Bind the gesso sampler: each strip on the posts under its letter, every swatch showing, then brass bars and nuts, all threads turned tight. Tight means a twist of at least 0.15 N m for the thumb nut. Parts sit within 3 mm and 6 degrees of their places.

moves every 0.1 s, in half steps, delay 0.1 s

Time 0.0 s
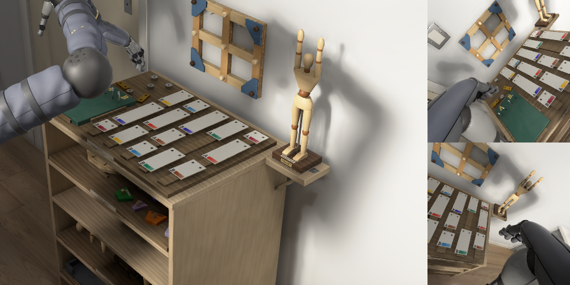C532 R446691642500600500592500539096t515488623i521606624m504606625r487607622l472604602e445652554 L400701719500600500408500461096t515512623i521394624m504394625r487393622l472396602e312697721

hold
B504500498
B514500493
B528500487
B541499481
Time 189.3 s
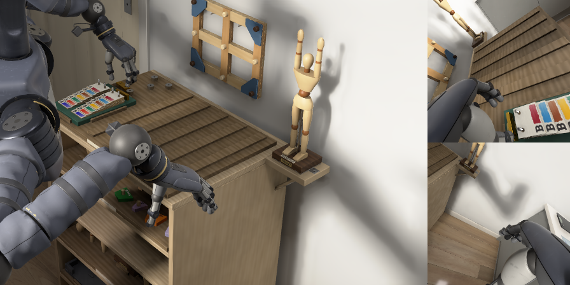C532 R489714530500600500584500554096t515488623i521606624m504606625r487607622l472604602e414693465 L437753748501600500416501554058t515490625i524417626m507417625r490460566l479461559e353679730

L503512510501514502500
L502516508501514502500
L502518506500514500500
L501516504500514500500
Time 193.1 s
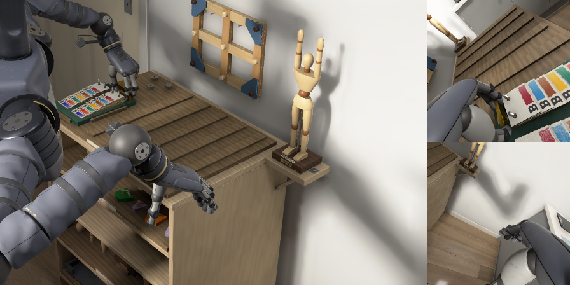C532 R489714530500600500584500554096t515488623i521606624m504606625r487607622l472604602e414693465 L438765750500600500426500567033t515477624i524429625m506429625r490459558l479460552e361683734

L505484503t501491499m500505499l500499499
L513490500503500497500r500499499
L520496496507502494500i499505499r499499499l500499499
L529498492511502488500t501494499m501504500r499499499
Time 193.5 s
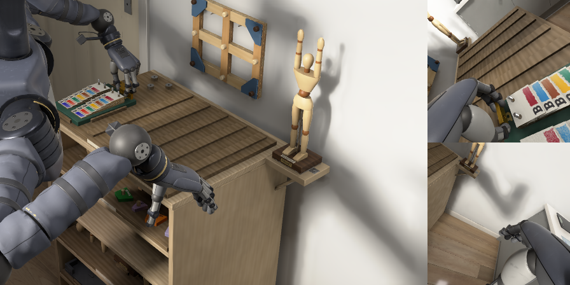C532 R489714530500600500584500554096t515488623i521606624m504606625r487607622l472604602e414693465 L440763750501600502426500568026t515473624i524432625m505433624r490458556l478459551e361683734

L536500487516502483500t500493498i499505499r500499499
L542500486519504480500i499505499m501505499
L546500486521504479500r500499500
L548502486523504479500t501494499i499505500
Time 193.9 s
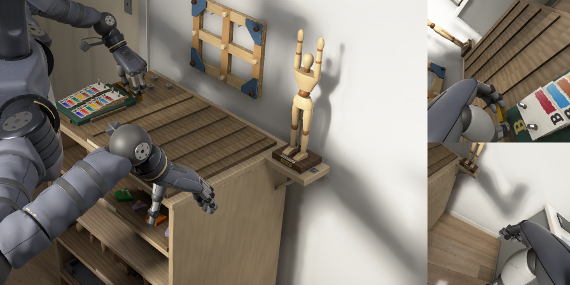C532 R489714530500600500584500554096t515488623i521606624m504606625r487607622l472604602e414693465 L448763748514598514428501569022t515471623i524434625m506435625r490457556l478458551e361683734

L548502486524506476500
L546502486522506477500t501494499i499505499m500503499
L546502486522504477500i499505499
L542508488519504480500t501493499i499505499m500504500
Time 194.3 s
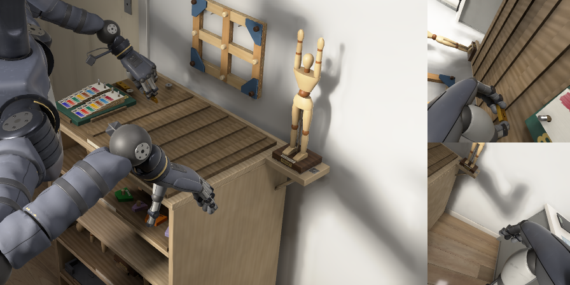C532 R489714530500600500584500554096t515488623i521606624m504606625r487607622l472604602e414693465 L461763746533589531431500572019t515470623i524436625m506436624r490457556l478458551e362683735

L536514487518504482500
L524518491513502486500i499505499m500504499
L509520495507502490500t500493499i499506499m500504499
L502514499505502494500
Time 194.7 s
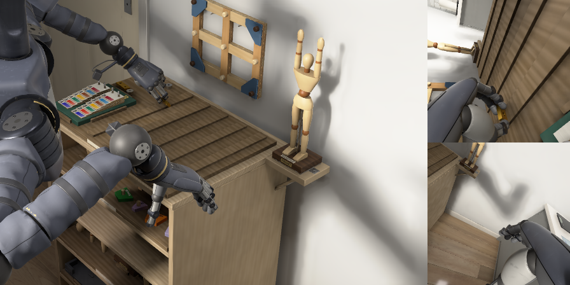C532 R489714530500600500584500554096t515488623i521606624m504606625r487607622l472604602e414693465 L467767744543582539433500574014t515467623i524438625m506439624r490457556l478458551e365685736

L500508500t500494498m500504499
Lt501493498i499505499
Lm500504499
hold
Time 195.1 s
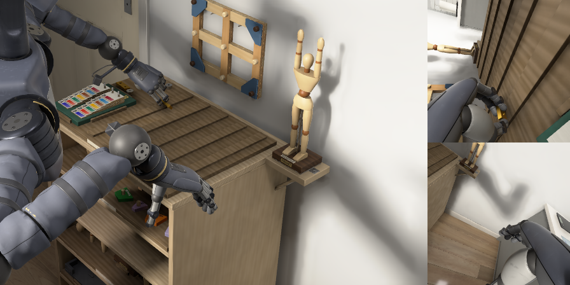C532 R489714529500600500584500554096t515488623i521606624m504606625r487607622l472604602e414693465 L467767744544581539433500574011t515466623i524441625m505441624r490457556l478458551e365686736

hold
L491496513i499504499
L483490526t501494498
L471490544
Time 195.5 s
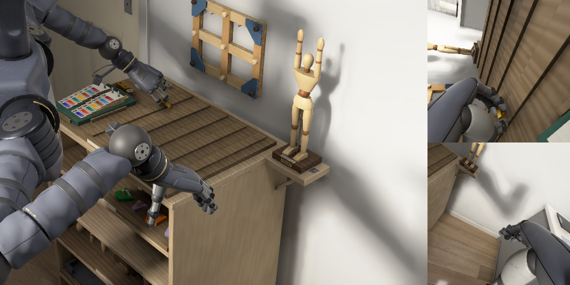C532 R489714530500600500584500554096t515488623i521606624m504606625r487607622l472604602e414693465 L466767746544581539433500574008t515465623i524441625m505442624r490457556l478458551e363685735

L461496557
L457500565m501503500
L460504562
L467510551t500495499i499504499
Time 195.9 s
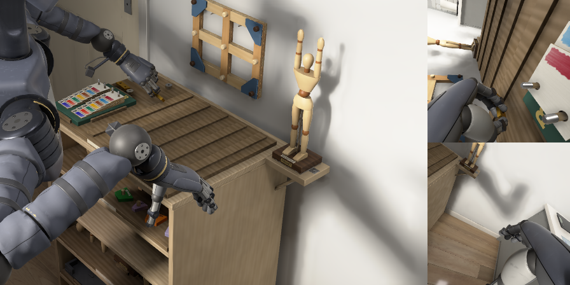C532 R489714530500600500584500554096t515488623i521606624m504606625r487607622l472604602e414693465 L458766758544581539433500574006t515463622i524442625m506443624r490457556l478458551e359686734

L477514536m500502499
L489512518
L495508506t501495499i499505499m500502499
hold
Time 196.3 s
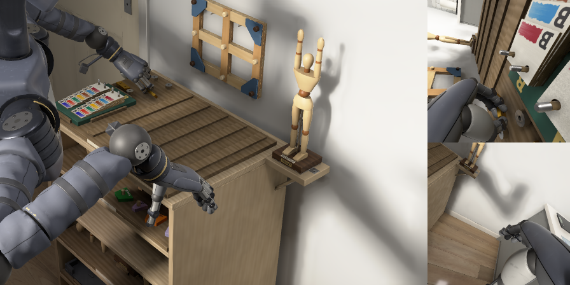C532 R489714530500600500584500554096t515488623i521606624m504606625r487607622l472604602e414693465 L454769765544581539433501574004t515462623i524442625m506444624r490457556l478458551e359687734

Lt501495499
Lm500502499
Lt500494498i499505498
Lt500504500i500498500m500499500l501500500
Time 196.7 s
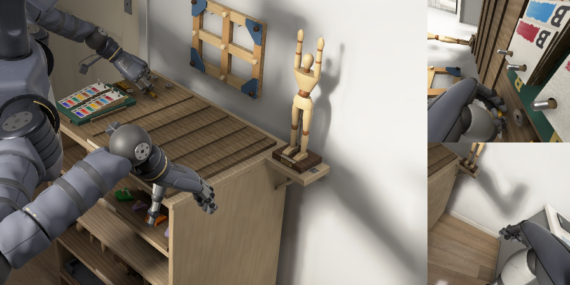C532 R489714530500600500584500554096t515488623i521606624m504606625r487607622l472604602e414693465 L453769765544581539433500574003t516462623i524443625m506445624r490457556l478458551e359688734

Lt499509501m500500501
Lt500509501i500495501
Lt499509501i500495501m500501500
Lt499509501i500495501m500501499
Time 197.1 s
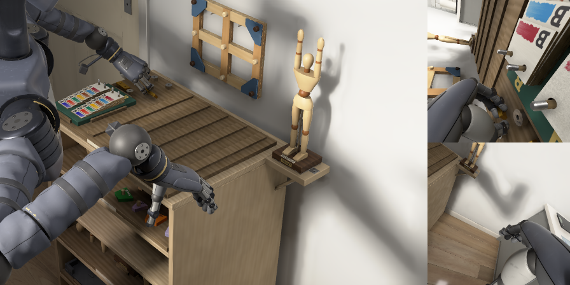C532 R489714530500600500584500554096t515488623i521606624m504606625r487607622l472604602e414693465 L453769765544581539433500574015t515471624i525439626m506444625r490457556l479458551e359687734

Lt498509501i500495501m500501499
Lt498508500i500495501
Lt499507500i500495501
Lt499506500i499495501
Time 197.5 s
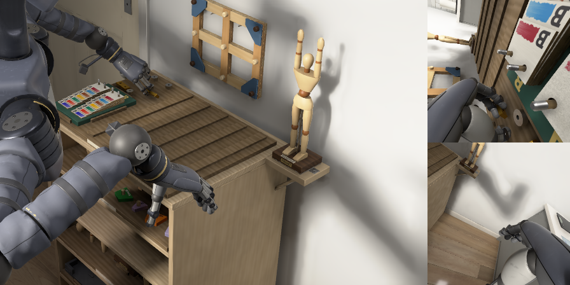C532 R489714530500600500584500554096t515488623i521606624m504606625r487607622l472604602e414693465 L453769765544581539433500574028t513482625i525434627m505444624r490457556l479458551e359687734

Li499495501
Li500495501
Lt500501499i501495501
Li502495501
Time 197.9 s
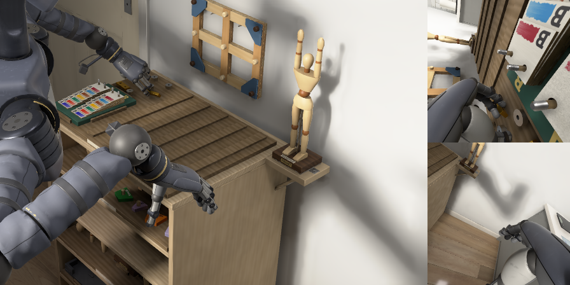C532 R489714530500600500584500554096t515488623i521606624m504606625r487607622l472604602e414693465 L453769765544581539433500574032t512485625i524431628m505445624r490457556l479458551e359687734

Lm499504498
Lt500499500i502495501
Lt500499500i502495501m499504498
Lm500504498
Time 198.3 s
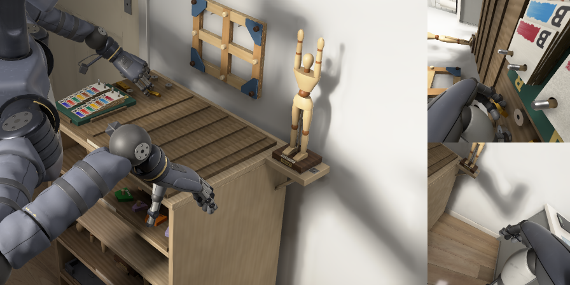C532 R489714530500600500584500554096t515488623i521606624m504606625r487607622l472604602e414693465 L453769765544581539433500574031t513485624i525430628m504449622r490457556l479458551e359687734

L501504498m500504498
Lm500504497
Lm500504497
Lm501504497
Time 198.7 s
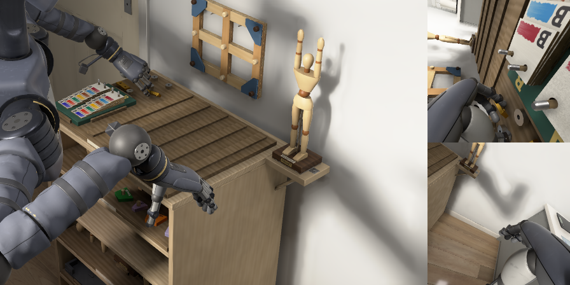C532 R489714530500600500584500554096t515488623i521606624m504606625r487607622l472604602e414693465 L453769765544581539433500574027t513485624i525431628m504454618r490457556l479458551e359687734

Lm501504497
Lm500504497
Lm500504497
Lm499504497
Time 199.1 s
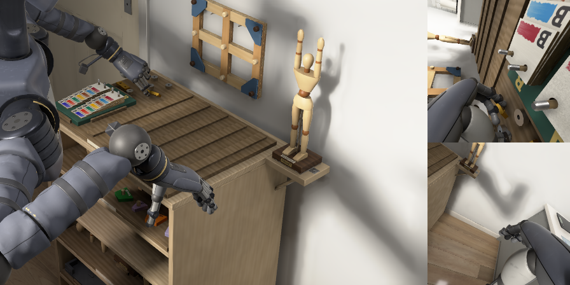C532 R489714530500600500584500554096t515488623i521606624m504606625r487607622l472604602e414693465 L453769765544581539433500574024t513484624i525431628m505460614r490457556l479458551e359687734

Li501495501m499504497
Lm500504497
L499504498
L494502495t500501500i501495500m500501498
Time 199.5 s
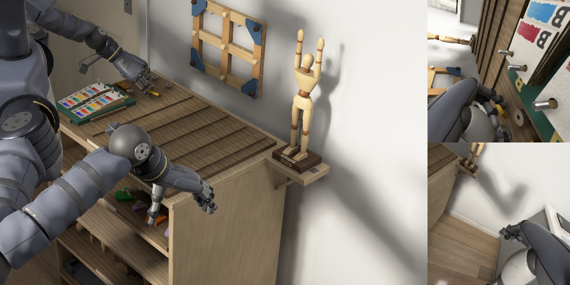C532 R489714530500600500584500554096t515488623i521606624m504606625r487607622l472604602e414693465 L453769765544581539433500574022t513484624i525431629m505464611r490457556l479458551e359687734

L491500492
L486500489i501495500
L484498488i501495500m500501498e479502494
L484496488i501495500e476504490
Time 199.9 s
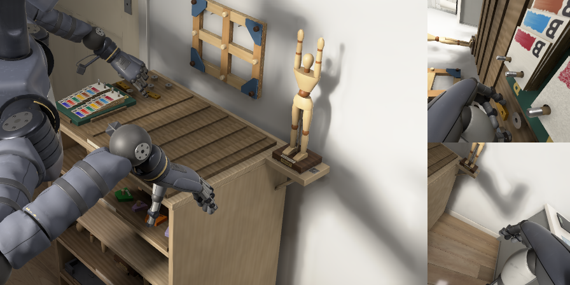C532 R489714530500600500584500554096t515488623i521606624m504606625r487607622l472604602e414693465 L450768762544581539433500574026t512485624i526424629m504465609r490457556l479458551e356687732

L487492491i501495500e479502492
L490486493t500501500i499495500m500500498e483496492
L494486495t500502500i499495500e488496493
Li499495500m500500499
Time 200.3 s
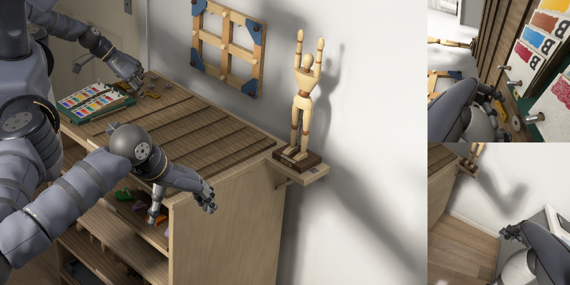C532 R489714530500600500584500554096t515488623i521606624m504606625r487607622l472604602e414693465 L448766761544581539433500574030t512486624i525419629m504465607r490457556l479458551e352687731

L500498500t500502500i499495499m500501498
Li498495499
Li498495499
L502498499499498502500t503503501i500500498m501470517r500502507l500502506
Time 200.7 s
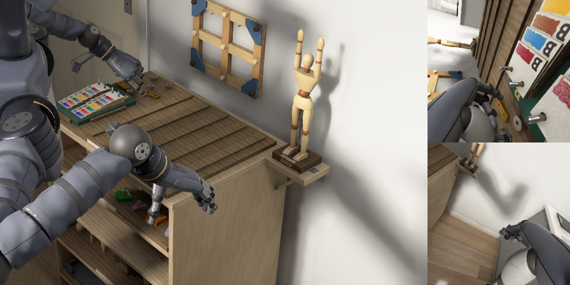C532 R489714530500600500584500554096t515488623i521606624m504606625r487607622l472604602e414693465 L448766761544581539433500574034t512488624i523412628m504466605r490457556l479458551e352687730

L504496501493496506500m502456519
L511496501488496510500i500503498m501461515
L515496502485494513500m501475505r500500502
L517494501482492516500r500500502l500500502
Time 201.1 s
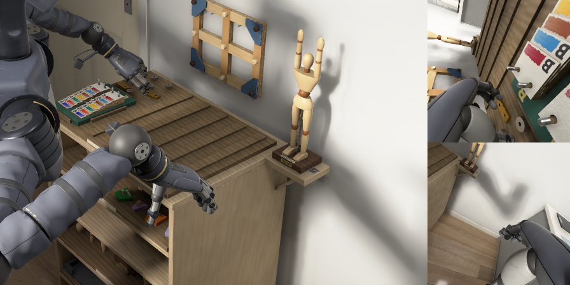C532 R489714530500600500584500554096t515488623i521606624m504606625r487607622l472604602e414693465 L450765761537586534430501572058t515491625i524416626m506420625r490459563l478460557e356686732

L519492501480492518500m500495500r500500502
L523494501478492519500r500500502
L528496502478492519500l501500501
L528498502478492519500r500501501
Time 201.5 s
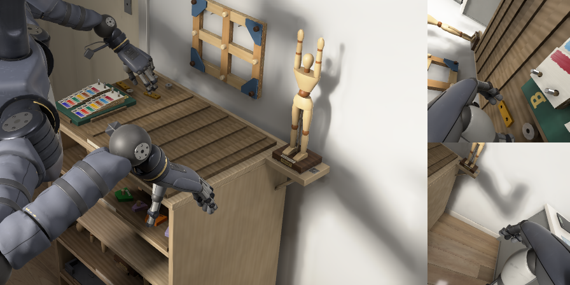C532 R489714530500600500584500554096t515488623i521606624m504606625r487607622l472604602e414693465 L455764761522595521426502567060t515491625i523416625m506415625r490459565l478460559e365686736

L526500503478492519500r500501501
L522500504478492519500l500500501
L520502503482492518500
L517502501484494515500
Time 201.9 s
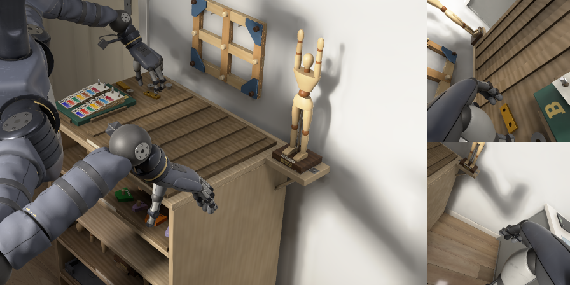C532 R489714530500600500584500554096t515488623i521606624m504606625r487607622l472604602e414693465 L459765761506600506421501562061t515491625i523416625m506415625r490460566l479461560e375689738

L513504500487494512500
L507502502490496509500
L502500501
hold
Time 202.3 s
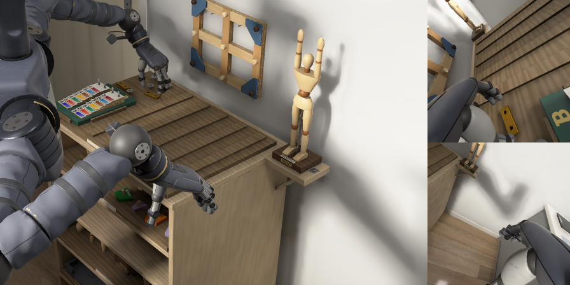C532 R489714530500600500584500554096t515488623i521606624m504606625r487607622l472604602e414693465 L461765761501600499420501560061t515491625i523416625m506415625r490460566l479461560e381690739

hold
L500512500500498500500
L499522502
L499524502
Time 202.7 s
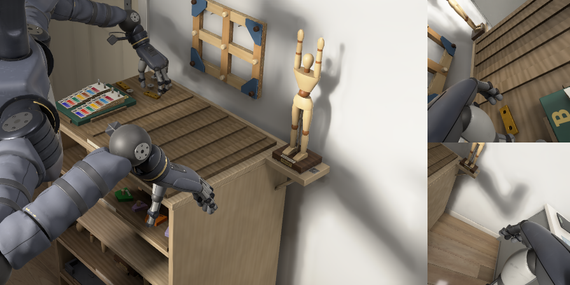C532 R489714530500600500584500554096t515488623i521606624m504606625r487607622l472604602e414693465 L460768761500600499419501559061t515491625i523416625m506415625r490460566l479461560e381691739

L500520500
L500514500
L500508500
hold
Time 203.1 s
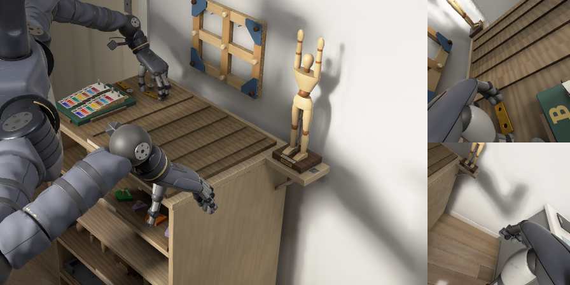C532 R489714530500600500584500554096t515488623i521606624m504606625r487607622l472604602e414693465 L460771761501600499419501559061t515491625i523416625m506415625r490460566l479461560e383692739

hold
hold
Lt500496500i500505500m500505500
hold
Li500505500m500505500
